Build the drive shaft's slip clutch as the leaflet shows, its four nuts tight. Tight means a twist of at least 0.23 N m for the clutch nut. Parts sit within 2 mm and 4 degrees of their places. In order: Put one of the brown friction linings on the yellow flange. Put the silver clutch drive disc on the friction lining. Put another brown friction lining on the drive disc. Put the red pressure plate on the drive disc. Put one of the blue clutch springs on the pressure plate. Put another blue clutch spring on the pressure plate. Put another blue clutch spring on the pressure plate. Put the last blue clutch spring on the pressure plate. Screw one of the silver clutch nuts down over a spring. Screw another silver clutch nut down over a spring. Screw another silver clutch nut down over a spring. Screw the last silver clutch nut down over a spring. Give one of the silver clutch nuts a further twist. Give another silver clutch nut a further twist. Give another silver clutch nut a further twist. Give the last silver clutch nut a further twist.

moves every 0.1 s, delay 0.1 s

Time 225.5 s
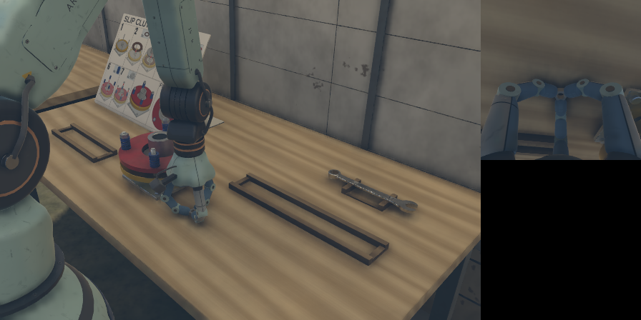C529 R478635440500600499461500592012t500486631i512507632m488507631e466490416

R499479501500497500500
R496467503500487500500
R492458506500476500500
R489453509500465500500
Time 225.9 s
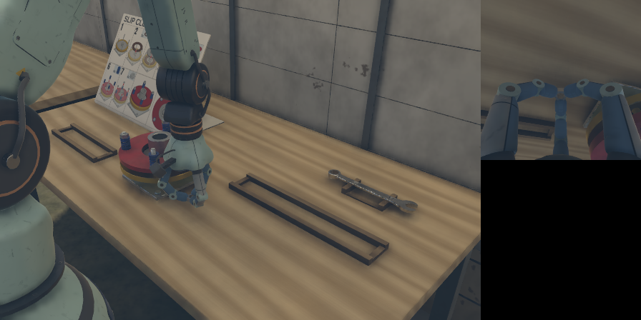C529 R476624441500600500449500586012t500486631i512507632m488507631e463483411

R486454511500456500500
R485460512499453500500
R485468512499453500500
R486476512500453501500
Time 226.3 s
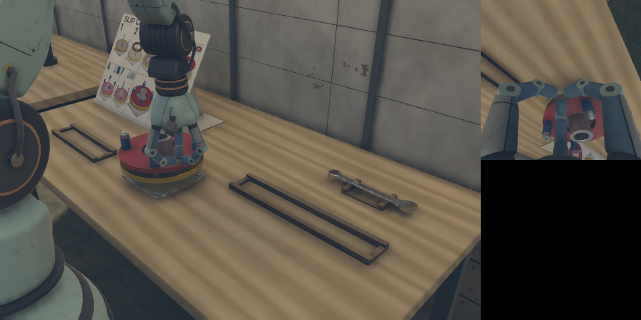C529 R470605446501600500407501537012t500486631i512507632m488507631e453472400

R486481512500453501500
R486485512500452500500
R485488512500452500500
R485492512500452501500
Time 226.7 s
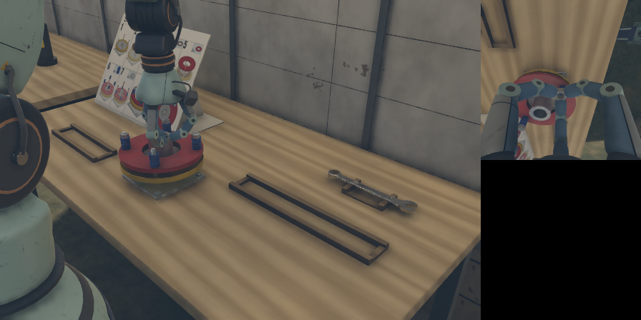C529 R464597451501600500406500466012t500486631i512507632m488507631e448469397

R486496511500454501500
R487501510500458500500
R489506509500465500500
R492511506500477500500
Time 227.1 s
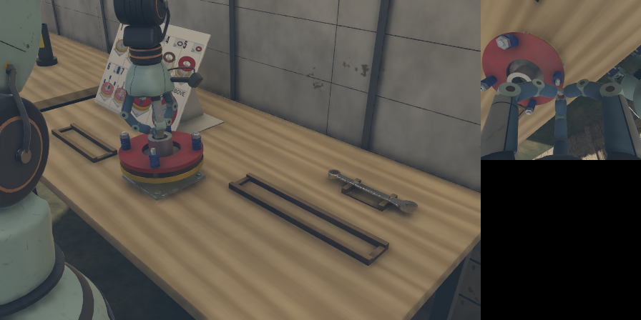C529 R458596456500600499446500416012t500486631i512507632m488507631e446469398

R496515503500488501500
R499510500500495501500
R500503500501499500500
hold
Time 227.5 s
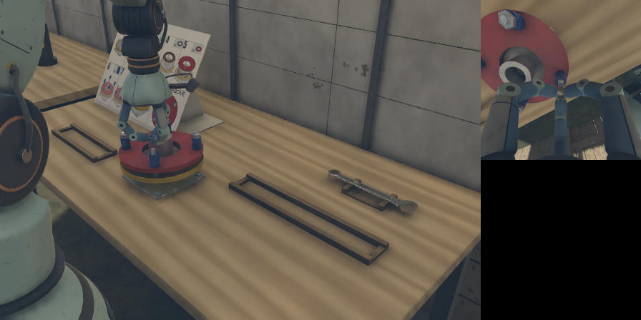C529 R457601457500600499462499408012t500486631i512507632m488507631e446472403

hold
R500507500
R500514499
R500514499
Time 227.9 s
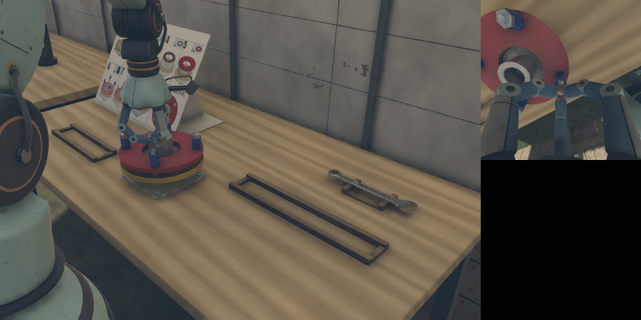C529 R457603457500600500462500408012t500486631i512507632m488507631e446472403

R500510500
R500508500
R500506500t500505497m507496496
R500504500
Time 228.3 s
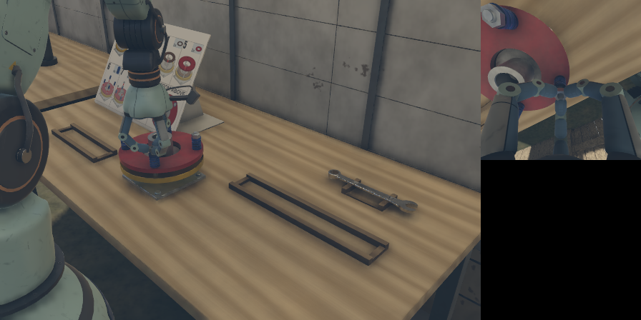C529 R457607457500600500461500408012t500485632i512507632m488507631e447474406

hold
hold
R500501500500525500500t500506497i491495494m508495495
R500501500500550500500
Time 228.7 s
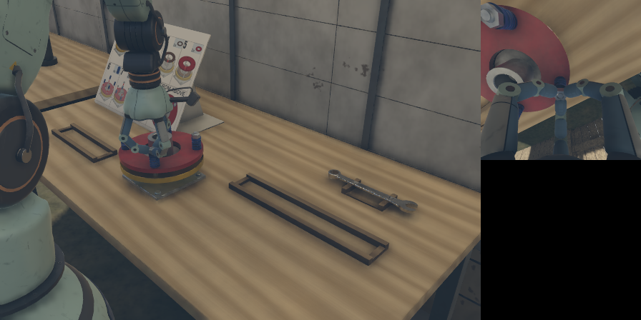C529 R457608457500600500457500410012t500485631i512506632m488507631e447475407

R500501500500558500500t500506496
R500501500500559500500
R500501499499559500500
R500501499499559500500
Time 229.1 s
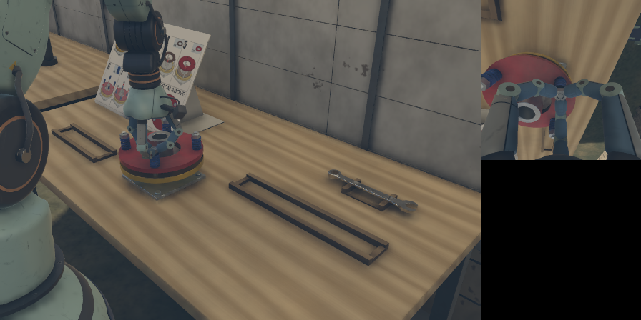C529 R457608457500600500403500475012t500485631i512506631m488507631e447475407

R500501499500559500500
R500501499500560500500
R500501499500560500500
R500501499500561500500
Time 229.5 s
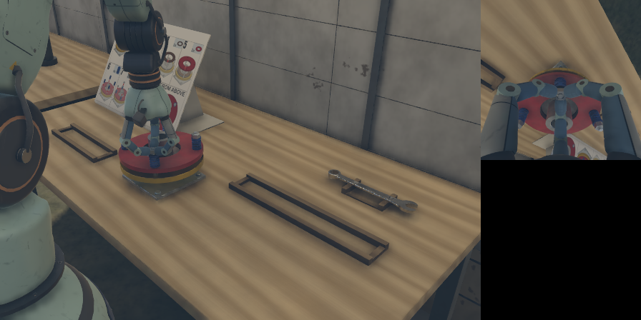C529 R457608457500600500420500560012t500486631i512507631m488507632e447475407

R500501499500560500500
R500501499500560500500
R500501499500559500500
R500501499500559500500
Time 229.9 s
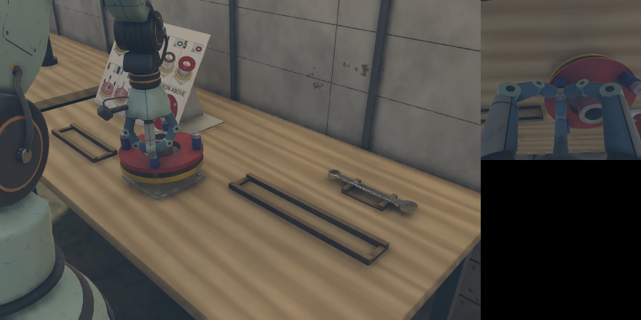C529 R457608457500600500496500600012t500486631i512507632m488507632e447475407

R500501499500561500500
R500501499500561500500
R499501499500560500500
R499501499500560500500
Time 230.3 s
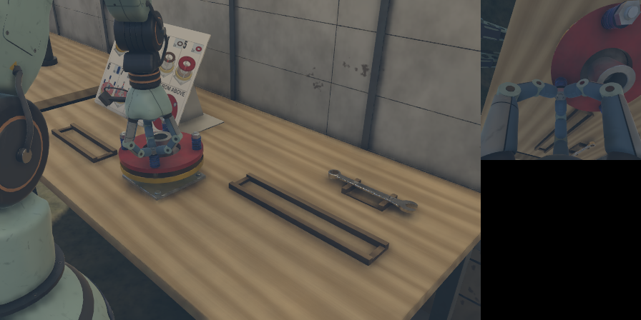C529 R457608457501600500576500565012t500486631i512507632m488507632e447475407

R499501499500559500500
R499501499500560500500t500506497m508494494
R499501499500559500500
R499501499500560500500
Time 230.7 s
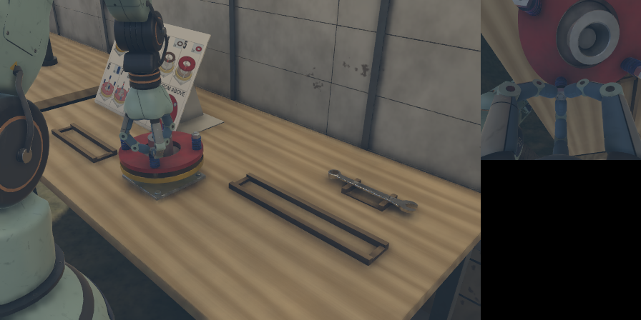C529 R457608457500600500598500481012t500486631i512507632m488507631e447475407

R499501499500559500500
R499501499500559500500
R499501499500561500500
R499501499500556500500t500504498i493496495m506495496
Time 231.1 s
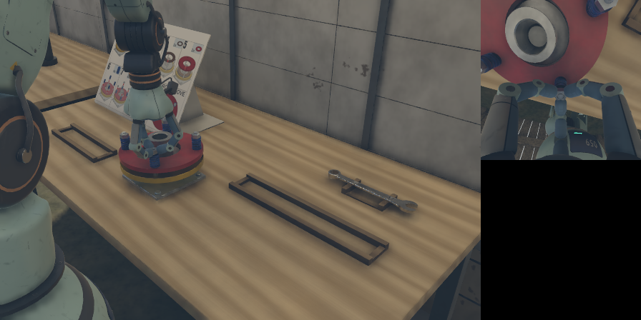C529 R457608457500600500547500412012t500486631i512507632m488507631e448475407

R499501500500535500500t500502499i497499499m502498499
R499501500500513500500t500499500i501501500m499501500
Rt500497500i503502500m497502500
Rt500496500i503502500m496502500
